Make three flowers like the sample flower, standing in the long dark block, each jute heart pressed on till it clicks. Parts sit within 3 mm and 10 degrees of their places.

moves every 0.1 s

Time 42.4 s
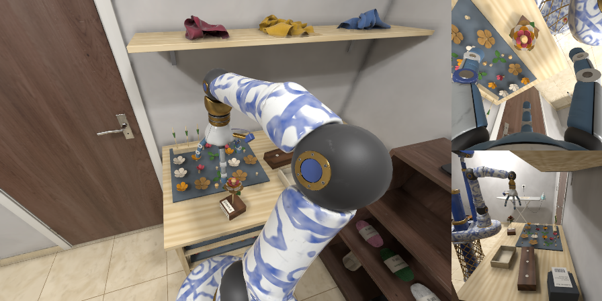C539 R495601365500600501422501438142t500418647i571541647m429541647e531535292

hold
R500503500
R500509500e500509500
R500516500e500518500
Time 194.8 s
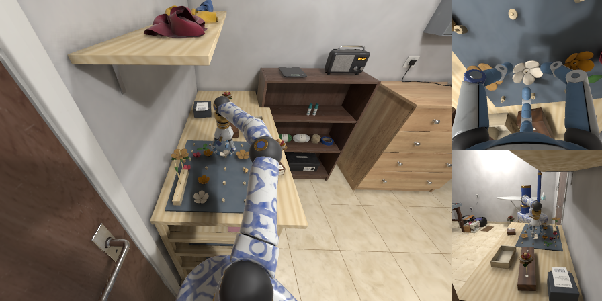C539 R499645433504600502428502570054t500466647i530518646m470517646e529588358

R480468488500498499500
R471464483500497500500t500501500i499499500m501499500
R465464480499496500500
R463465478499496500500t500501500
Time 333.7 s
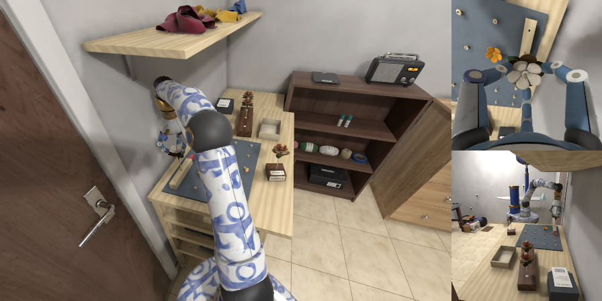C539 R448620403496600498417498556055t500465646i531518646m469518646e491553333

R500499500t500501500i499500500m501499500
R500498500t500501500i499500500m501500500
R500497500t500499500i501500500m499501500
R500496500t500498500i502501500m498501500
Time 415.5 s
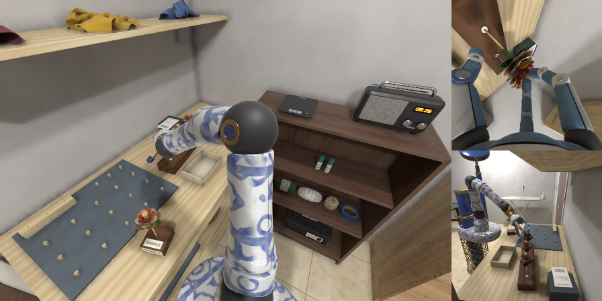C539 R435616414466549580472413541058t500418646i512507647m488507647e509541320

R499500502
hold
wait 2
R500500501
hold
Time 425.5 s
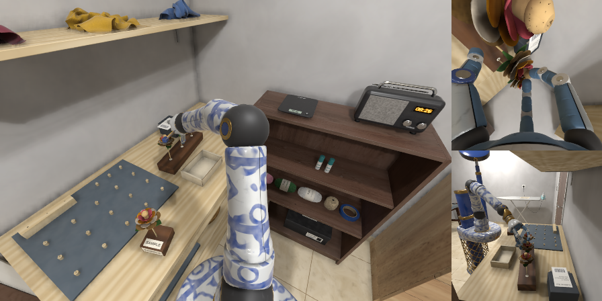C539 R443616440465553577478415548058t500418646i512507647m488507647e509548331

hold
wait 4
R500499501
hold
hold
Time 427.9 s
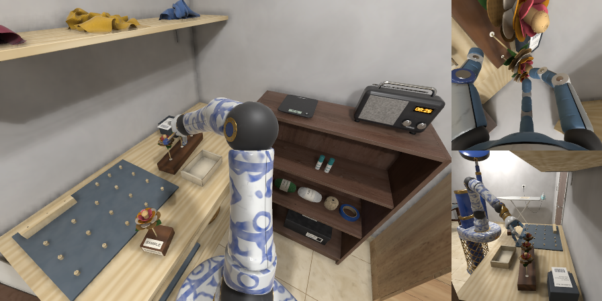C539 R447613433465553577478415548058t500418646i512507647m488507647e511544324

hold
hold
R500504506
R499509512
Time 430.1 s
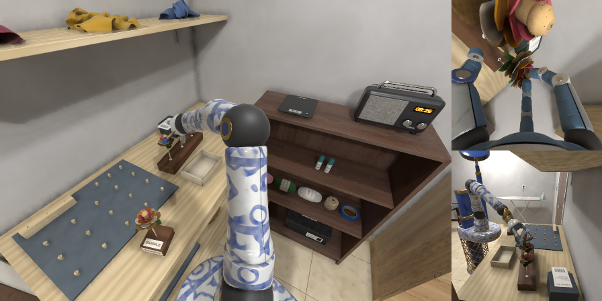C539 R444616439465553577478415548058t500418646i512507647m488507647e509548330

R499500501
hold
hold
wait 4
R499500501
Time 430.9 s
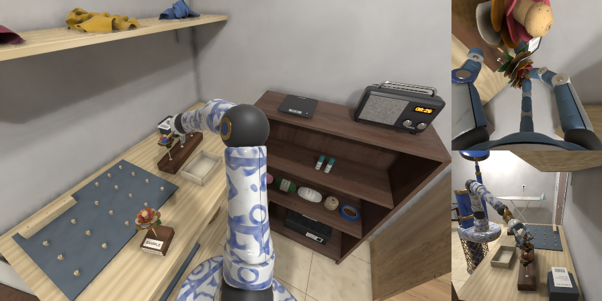C539 R443616439465553577478415548058t500418646i512507647m488507647e508548330

hold
hold
hold
R501499499
R501498498
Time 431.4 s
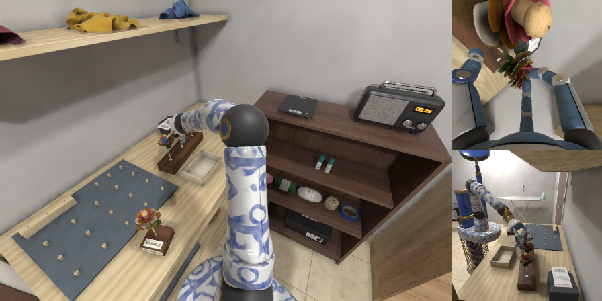C539 R443616440465553577478415548058t500418646i512507647m488507647e508548330

R502496495
R504495491
R507494485
R508494481
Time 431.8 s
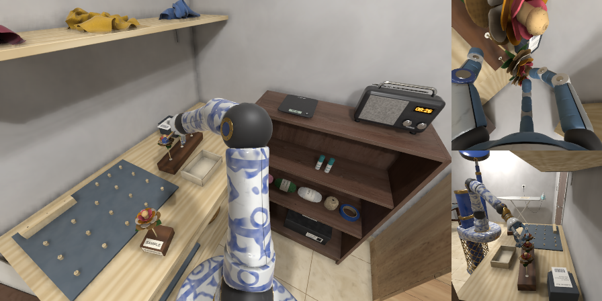C539 R445614436465553577478415548058t500418646i512507647m488507647e509545326

R506497486
hold
hold
hold
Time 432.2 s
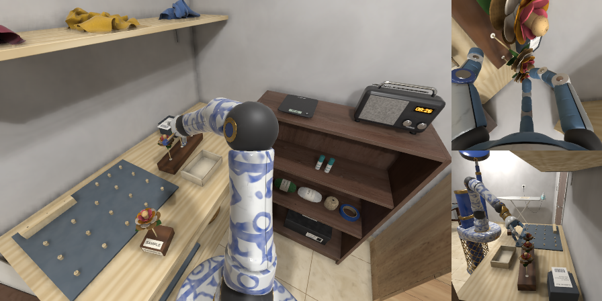C539 R446613432465553577478415548058t500418646i512507647m488507647e510543323

Ri503502500m497502500
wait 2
Ri503501500m497502500
Ri503501500
Ri503501500m497501500
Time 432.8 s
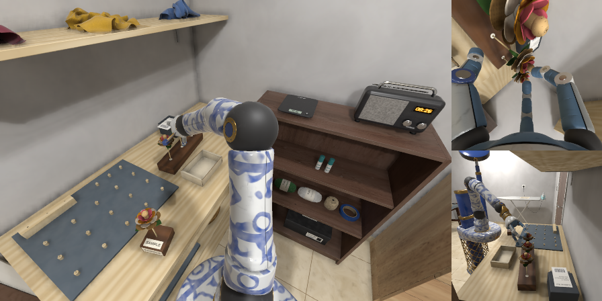C539 R446613432465553577478415548063t500418646i515509646m484509646e510543323

Ri502502500m497501500
Ri502502500m497501500
Ri503502500m497502500
Rm497502500
Ri503502500m497502500
Ri504502500m497502500
R500500501
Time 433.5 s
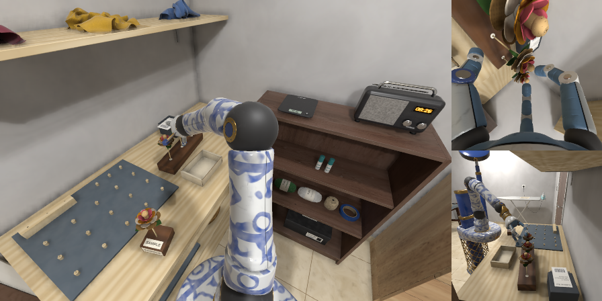C539 R446613432465553577478415548072t500418646i521512646m478512646e510543323

R498500505i502501500
R496501510
R494503515
R493505518e492509515
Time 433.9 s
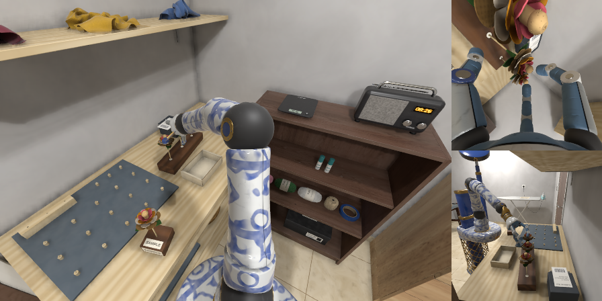C539 R445614436465553577478415548075t500418646i523513646m477513647e509545327

R494505516e493508513
R496505510e496507509
R498503505
R499501503
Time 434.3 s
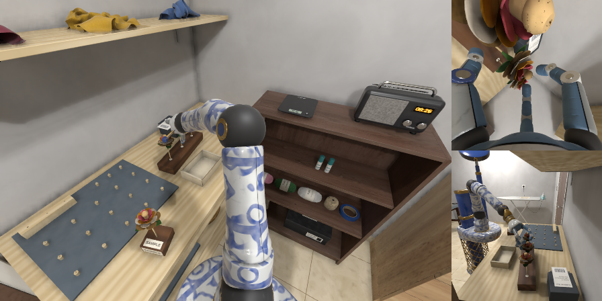C539 R443616441465553577478415548075t500418646i523513646m477513647e507548331

hold
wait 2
Ri497499501m503499501
hold
hold
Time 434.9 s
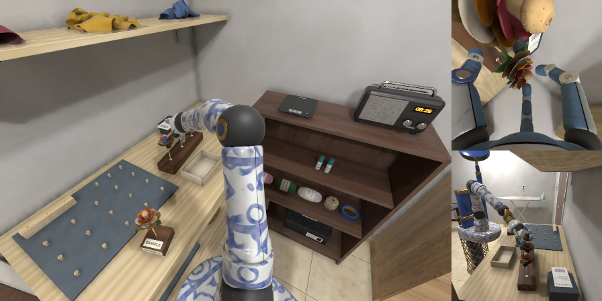C539 R443616441465553577478415548073t500418646i521513647m478513647e507549331

Ri498498501m502498501
Ri498498501m502498501
Ri498498501m502498501
Ri497499501m503499501
Ri497499500m503499500
Ri497498500m503498500
Ri496498499m504498499
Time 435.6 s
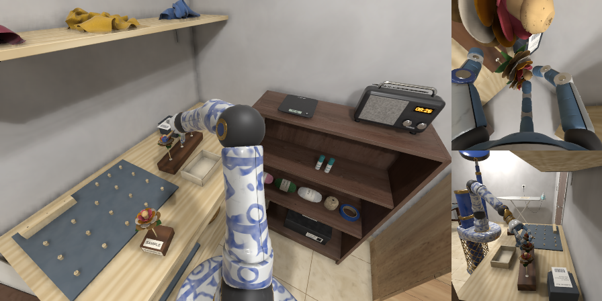C539 R443616441465553577478415548065t500418646i517510649m483510649e507549331

Ri496498499m504498499
Ri496498499m504498499
Ri496498499m504498499
R502501498502500501500i497498499m504498499
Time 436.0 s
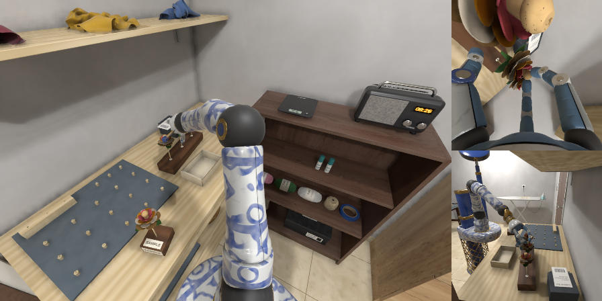C539 R443616441465553577478415548060t500418646i514508648m486508648e507549331

R503501495503500502500i497497499m504498499
R503502494503500502500i496497499m504497499e511500501
R502501495503500501500m505497498e512501502
R501501496502500501500i495497498m505496497e510501502
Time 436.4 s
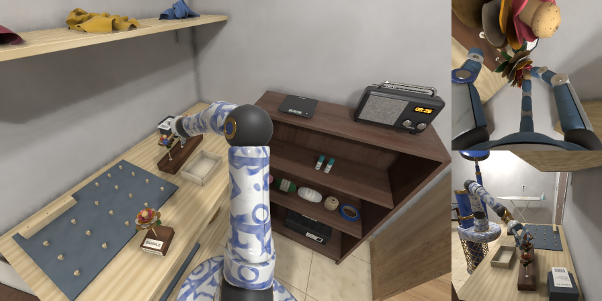C539 R444616440464549579480413545060t500418646i513508649m487507649e511549332

R502501497i494497497m506496497
R500500499
R499501502
hold
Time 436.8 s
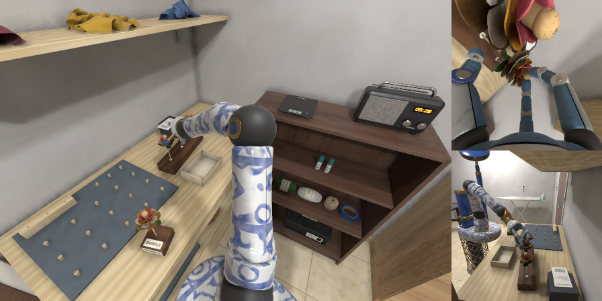C539 R444616439464548580480412544058t500418646i513507648m487506648e512549332

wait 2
Ri503501500m497501500
hold
Ri503502500m497501500
Ri502502500m497501500
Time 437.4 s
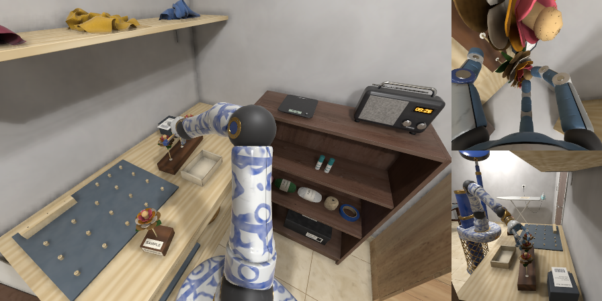C539 R444617439464548580480412544062t500418646i515508648m485508648e512549332

Ri503502500m498502500
R500499500m498502500
Ri502502500m498502500
Ri502502500m498502500
Ri502502500m498502500
Ri503501500m498502500
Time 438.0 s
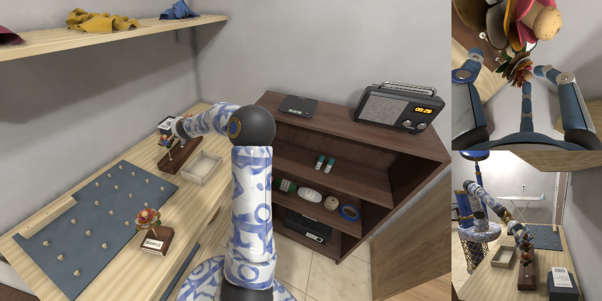C539 R444617439464548580480412544070t500418646i520512648m480511648e512549332

Ri503501500m498502500
Rm497501500
Ri501501499m497501499
R502499495m498501499
R505498490m500500499
R506498489i500500499
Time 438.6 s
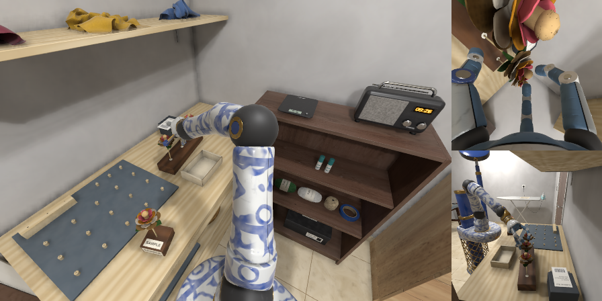C539 R445616437464548580480412544073t500418646i522513647m478513647e514548330

R504500491
R502501495
hold
hold
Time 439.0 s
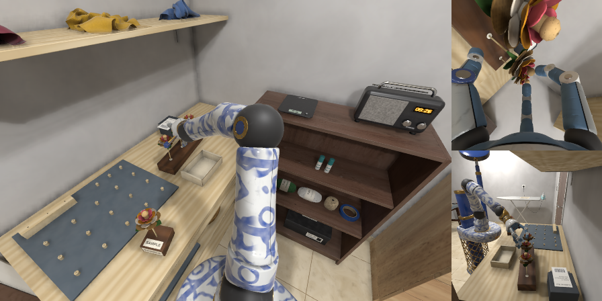C539 R446616435464548580480412544073t500418646i521512646m478512647e515547329

hold
Ri498498501m503499501
hold
Ri497499501
Ri497499501m503498501
Rm503498500
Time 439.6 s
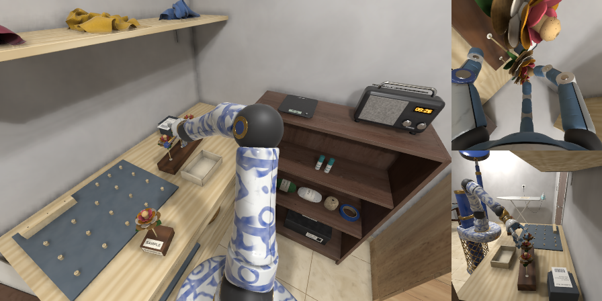C539 R446616435464548580480412544068t500418646i519511648m481511648e515547329

Ri497498500m504498500
Ri496498500m505497499
Ri496497499m505497499
Ri496497499m504498499
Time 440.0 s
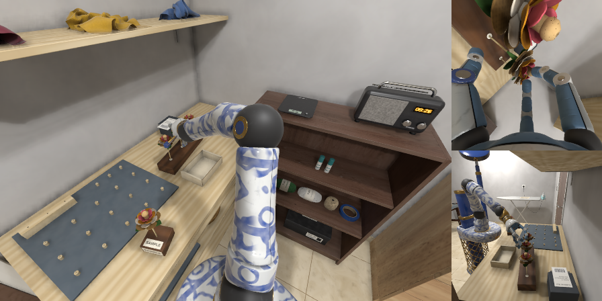C539 R446616435464548580480412544061t500418646i515508648m487508648e515547329

Ri497498499
Rm501499499
hold
R500501500499500499500
R500504504496500497500
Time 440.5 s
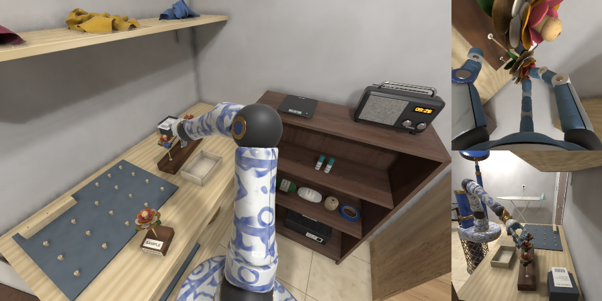C539 R446617435464549579479413545058t500418646i512507647m489507646e514547329

R498500509495500498500
R496495509
R496495507
R497498506
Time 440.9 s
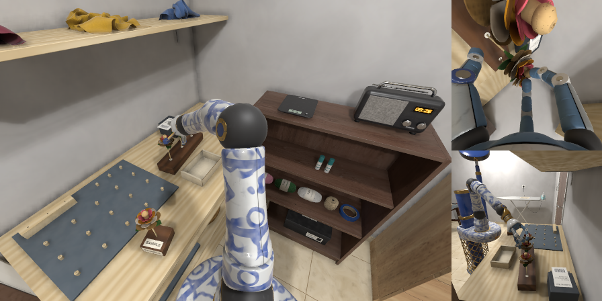C539 R445616438465553577478415548058t500418646i512507647m488507646e507546328

R498500505e491501500
R499500503e493500499
Re497500499
hold
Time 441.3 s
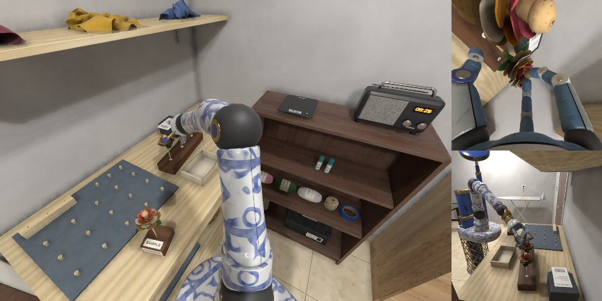C539 R444616439465553577478415548058t500418646i512507647m488507646e504546328

hold
R499500501
R498500502
hold
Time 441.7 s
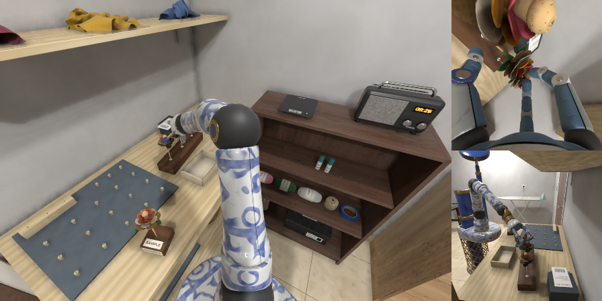C539 R443616440465553577478415548058t500418646i512507647m488507646e504547328

hold
hold
R501499501
hold
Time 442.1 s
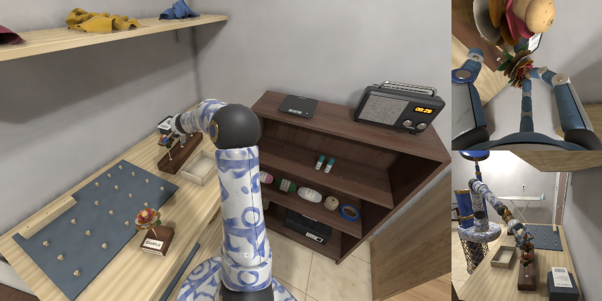C539 R444616440465553577478415548058t500418646i512507647m488507646e504547328

hold
hold
R500500501
hold
hold
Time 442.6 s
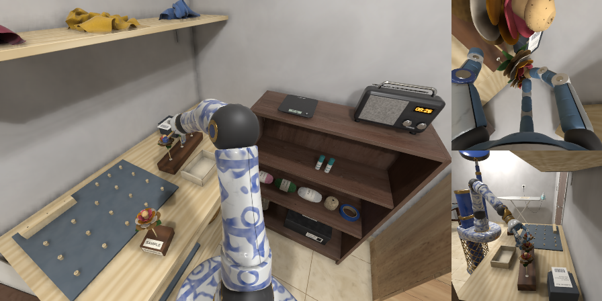C539 R444616440465553577478415548058t500418646i512507647m488507646e503547328

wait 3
R500499499
R501498497
R502497495
R504495492
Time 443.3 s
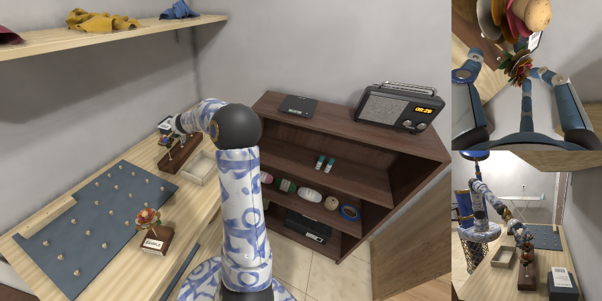C539 R444615439465553577478415548058t500418646i512507647m488507646e504546327

R507495486
R508494481
R506496487
R502499495
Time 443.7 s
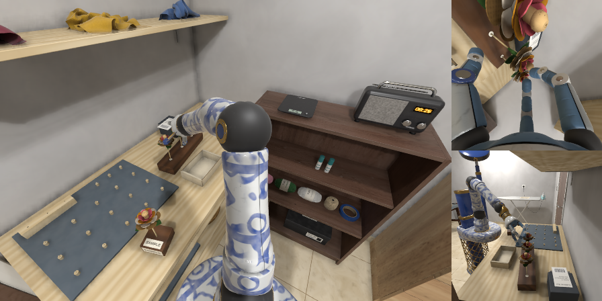C539 R447613433465552578478415548058t500418646i512507647m488507646e507543322

hold
hold
R504498506500499500500
R508498514499498500500
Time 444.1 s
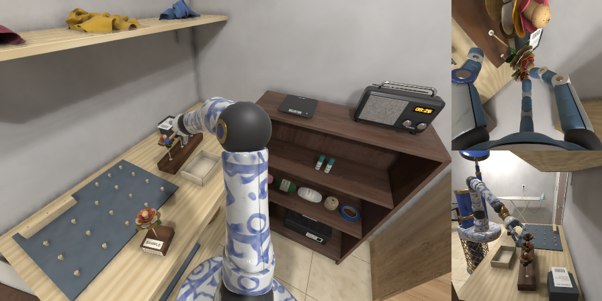C539 R448613435464553577478415548058t500418646i512507647m488507646e507543322

R512497520499498500500e475502499
R511494522500497500500e473503501
R511494523500496500500e484507508
R515498530500496500500e494512518
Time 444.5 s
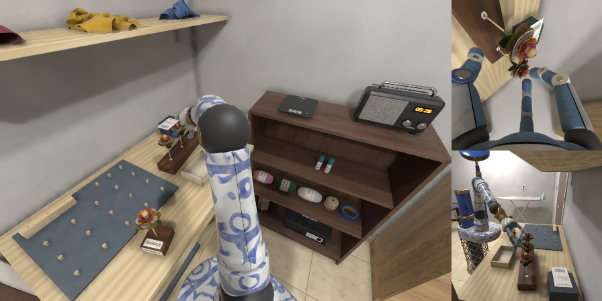C539 R453611445460553575475415547058t500418646i512507647m488507646e498545324

R515501534500495500500
R510506532501495500500
R505510527501496500500
R501509518501497500500
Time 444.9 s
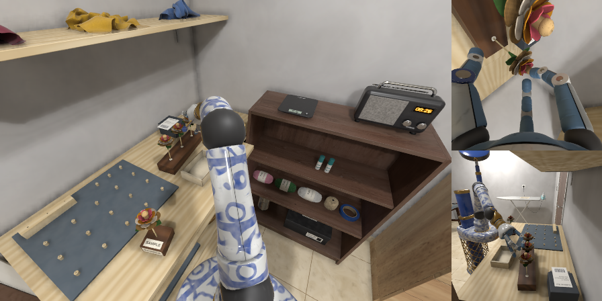C539 R456615457455553572472415545058t500418646i512507647m488507646e498552335

R499505509
hold
R500500500
hold
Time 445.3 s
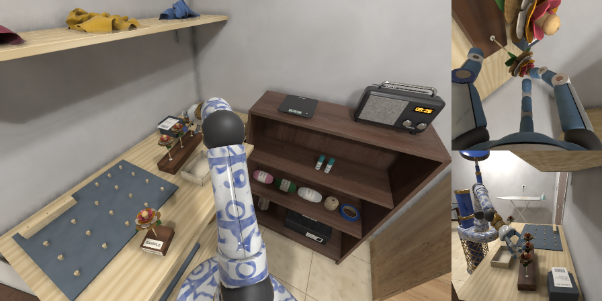C539 R456615458455553572472415545058t500418646i512507647m488507646e498555337

hold
R499502506
R497504511
R496503511
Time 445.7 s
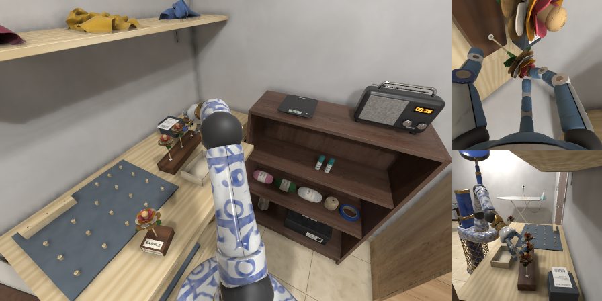C539 R456616461455553572472415545058t500418646i512507647m488507646e497557339

R496500507
R497499505
R498500504
hold
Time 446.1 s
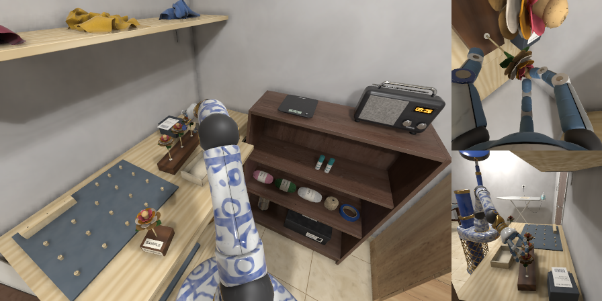C539 R454617463455553572472415545058t500418646i512507647m488507646e495559341

R500499501
hold
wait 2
R499500501
R498500503
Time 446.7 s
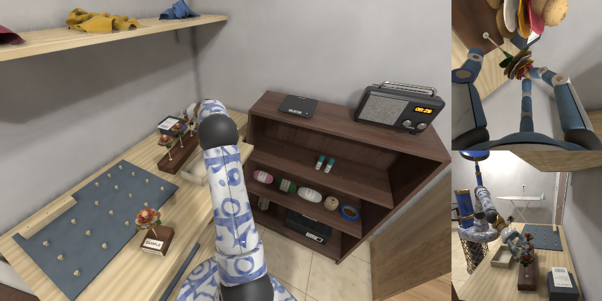C539 R454617464455553572472415544058t500418646i512507647m488507646e495559341

hold
R499499501
hold
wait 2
R500500501
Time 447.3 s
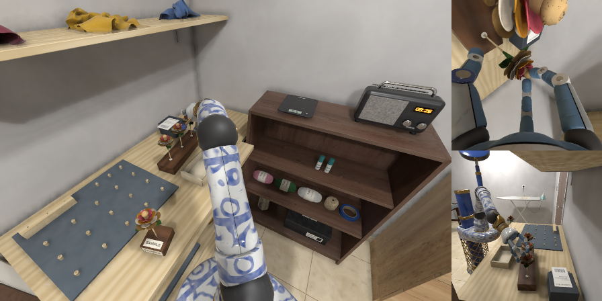C539 R453616464455553572472415544058t500418646i512507647m488507646e494560342

hold
hold
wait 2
R500499499
R501499498
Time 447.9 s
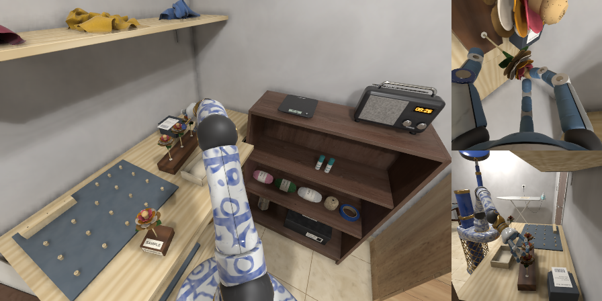C539 R453616464455553572472415544058t500418646i512507647m488507646e494560342

R501498498
R503497496
R504495493
R509493486
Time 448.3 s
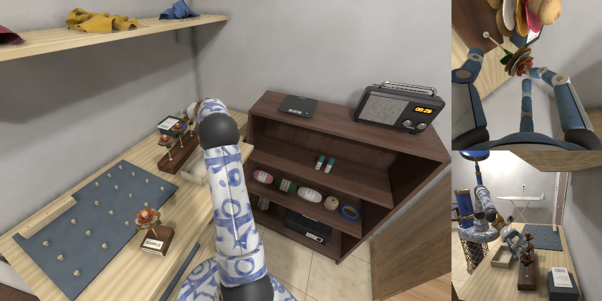C539 R455615462455553572472415544058t500418646i512507647m488507646e495558340

R511494482
R508496487
hold
hold
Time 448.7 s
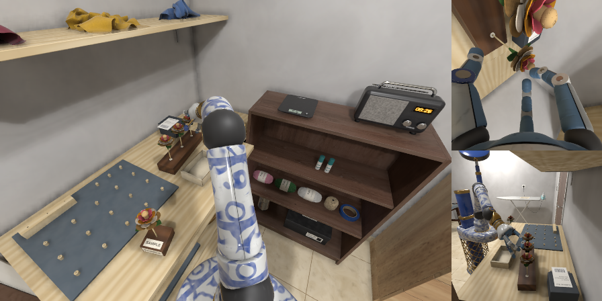C539 R457614458455553572472415544058t500418646i512507647m488507646e498553336

hold
R496504507
R491508514
R491508514
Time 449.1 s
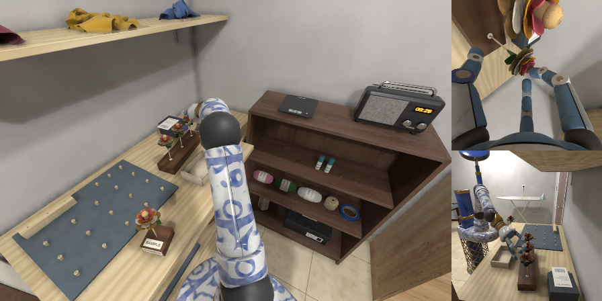C539 R455616461455553572472415545058t500418646i512507647m488507646e496556338

R494504509
R496500506
R497500505
R498500503
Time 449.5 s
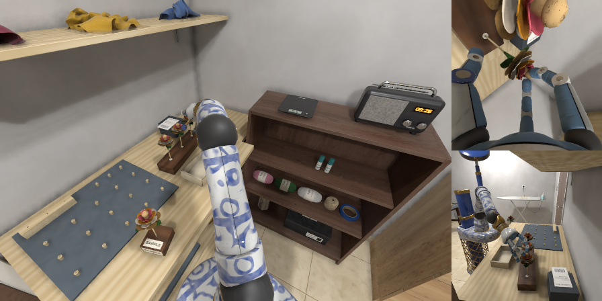C539 R454617464455553572471415545058t500418646i512507647m488507646e494559341

R499499502
hold
hold
R500500500
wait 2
R500500501
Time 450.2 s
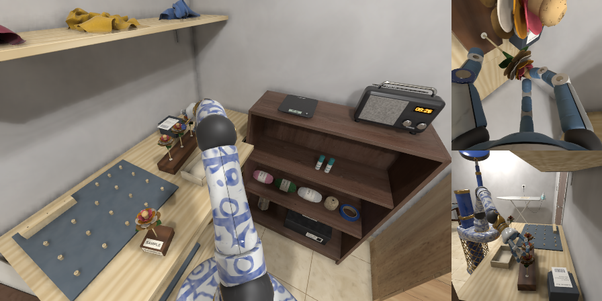C539 R453617464455553572472415544058t500418646i512507647m488507646e494560342

R501500501
hold
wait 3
R501499500
R501499499
